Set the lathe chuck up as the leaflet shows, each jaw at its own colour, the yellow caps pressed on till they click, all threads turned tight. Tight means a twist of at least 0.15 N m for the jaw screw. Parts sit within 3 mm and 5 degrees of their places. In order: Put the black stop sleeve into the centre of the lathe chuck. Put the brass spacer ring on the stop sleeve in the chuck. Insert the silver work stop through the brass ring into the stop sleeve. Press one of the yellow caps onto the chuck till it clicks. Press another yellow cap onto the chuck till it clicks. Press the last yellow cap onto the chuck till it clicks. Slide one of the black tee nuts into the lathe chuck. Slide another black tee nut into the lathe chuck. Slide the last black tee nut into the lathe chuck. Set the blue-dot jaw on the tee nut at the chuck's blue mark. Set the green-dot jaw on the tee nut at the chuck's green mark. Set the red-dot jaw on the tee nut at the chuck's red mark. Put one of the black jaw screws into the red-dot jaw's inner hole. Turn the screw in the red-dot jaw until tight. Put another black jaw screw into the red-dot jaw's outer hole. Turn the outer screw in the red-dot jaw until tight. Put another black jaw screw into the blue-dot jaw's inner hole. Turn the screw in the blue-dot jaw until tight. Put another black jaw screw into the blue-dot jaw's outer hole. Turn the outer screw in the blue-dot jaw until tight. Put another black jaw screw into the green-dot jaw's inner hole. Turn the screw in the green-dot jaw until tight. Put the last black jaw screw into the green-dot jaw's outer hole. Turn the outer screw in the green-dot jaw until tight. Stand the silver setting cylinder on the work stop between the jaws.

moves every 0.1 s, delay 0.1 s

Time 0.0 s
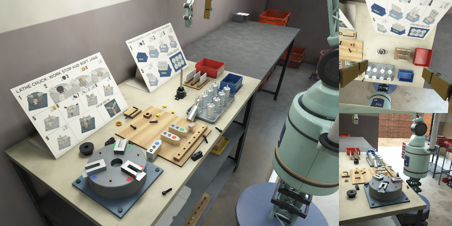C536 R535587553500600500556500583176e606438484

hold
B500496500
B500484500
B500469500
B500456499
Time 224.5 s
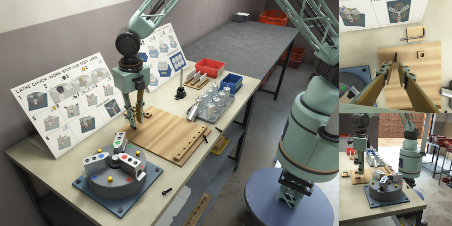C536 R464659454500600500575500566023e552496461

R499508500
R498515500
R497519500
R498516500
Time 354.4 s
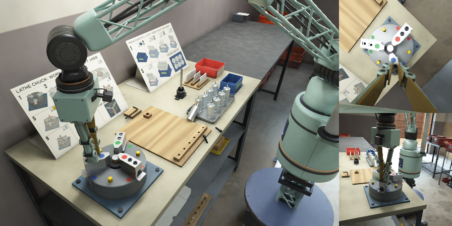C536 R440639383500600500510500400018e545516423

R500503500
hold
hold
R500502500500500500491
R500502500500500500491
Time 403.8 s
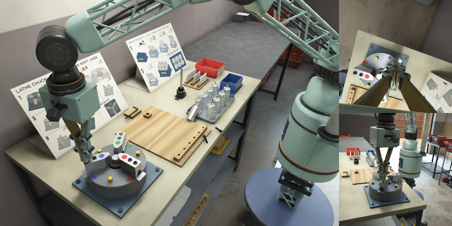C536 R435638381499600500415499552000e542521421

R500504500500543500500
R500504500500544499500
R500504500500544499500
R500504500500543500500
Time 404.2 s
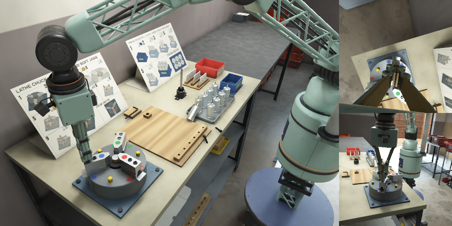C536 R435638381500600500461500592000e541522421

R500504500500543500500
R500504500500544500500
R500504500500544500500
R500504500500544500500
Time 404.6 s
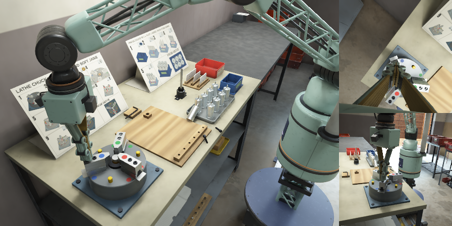C536 R435638381500600500515500599000e541522421

R500504500500544500500
R500504500500544500500
R500504500500544500500
R500504500500543500500
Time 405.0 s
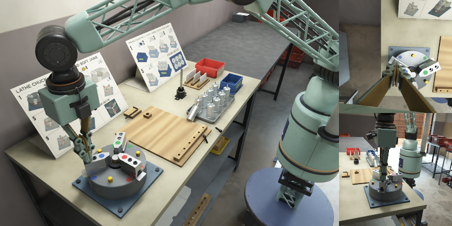C536 R435638381500600500575500566000e542522421

R499504500500543500500
R499504500500544500500
R500504500500544500500
R500504500500544500500
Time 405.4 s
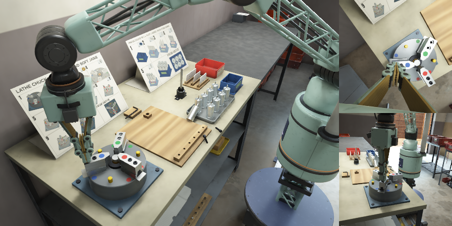C536 R435638381500600500600500509000e541522421

R500504500500543500500
R500504501500543500500
R500504501500544500500
R500504501500536500500
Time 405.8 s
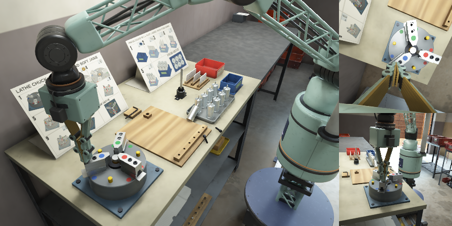C536 R435638381500600500586500450000e541522421

R500504500500520500500
hold
hold
R500502501
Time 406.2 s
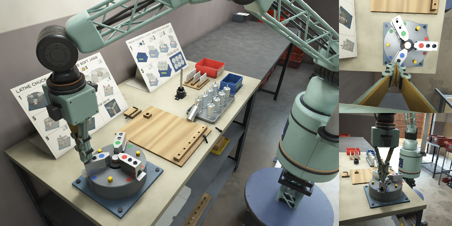C536 R435638381499600500577500436000e542521421

R500499501500498500500
R500499501500483500500
R500499500500467500500
R500500499500459500500
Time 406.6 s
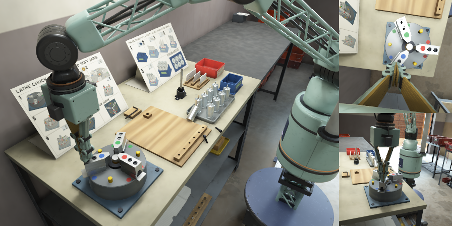C536 R435638381500600500590500456000e542521421

R500500500500458500500
R500500500501457500500
R500500500501458500500
R500500499500458500500
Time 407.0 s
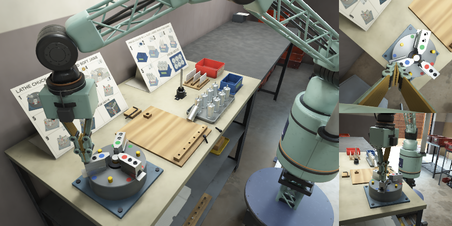C536 R435638381499600500599500516000e542521421

R500500500500458500500
R500500501500457500500
R500500500500457500500
R500500500500457499500
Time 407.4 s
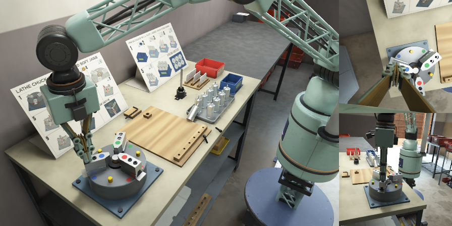C536 R435638381499600500570500571000e542521421

R500500500500458499500
R500500500500458500500
R500500500500458500500
R500500500500457500500
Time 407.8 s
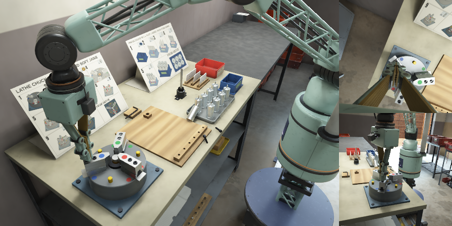C536 R435637381500600500516500599000e541522421

R500501500500458500500
R500500500500458500500
R500500500500458500500
R500500500500458500500
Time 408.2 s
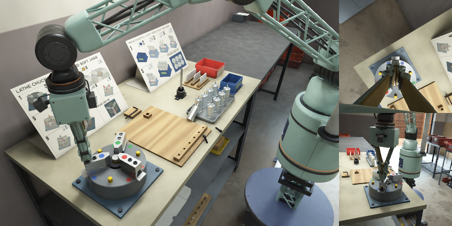C536 R435638381500600500455500589000e541522421

R500500500500457500500
R500500500500457500500
R500501500500458500500
R500500500500458500500
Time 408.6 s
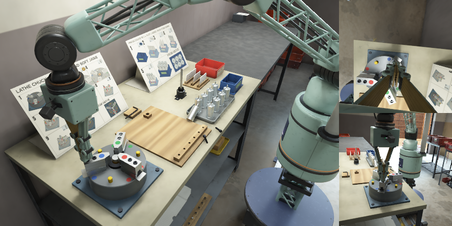C536 R435638381500600500411500546000e541522421

R500500500500458500500
R500500500500458500500
R500500500500458501500
R500500500500457501500
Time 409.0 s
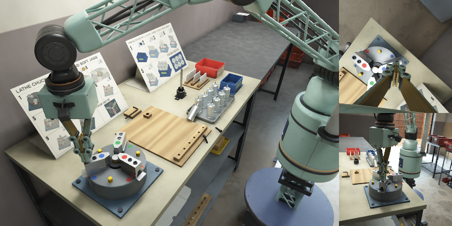C536 R435638381500600500400500494000e541522421

R500500500500457500500
R500500500500458500500
R500500500500458500500
R500499500500458500500
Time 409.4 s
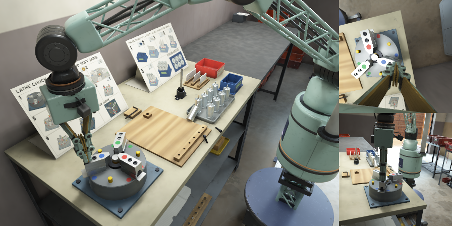C536 R435638381500600500428500431000e542521421

R499500500500457500500
R500501500500457500500
R501501500500463500500
R500503500500478500500
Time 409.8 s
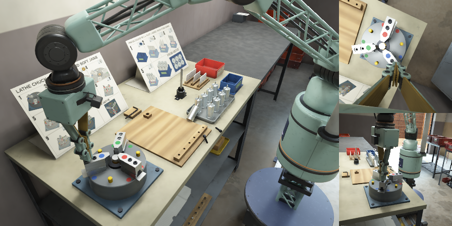C536 R435638381500600500479500402000e541522421

R500504500500498500500
R500504500500521500500
R500504500500536500500
R500504500500543500500
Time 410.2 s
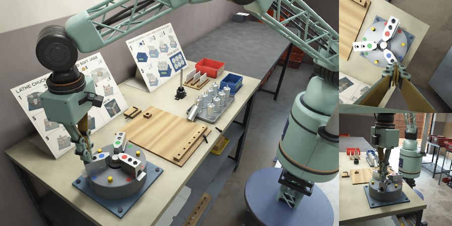C536 R435638381500600500461500408000e542522421

R500504500500544500500
R500504500500544500500
R500504500500544500500
R500504500500544499500
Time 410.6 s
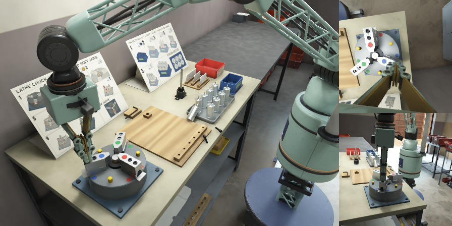C536 R435638381499600500414499449000e542521421

R500504500500544499500
R499504500500544499500
R500504500500544500500
R500504501500543500500
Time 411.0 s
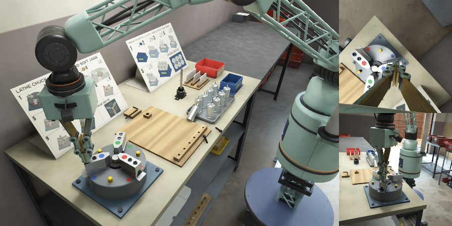C536 R435638381500600500400500509000e541522421

R500504501500543500500
R500504501500544500500
R500504500500544500500
R500504500500544500500
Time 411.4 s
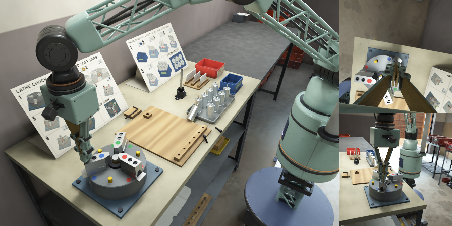C536 R435638381499600500419500559000e542522421

R500504500500544499500
R500504500500544499500
R500504500500543500500
R500504500500544501500
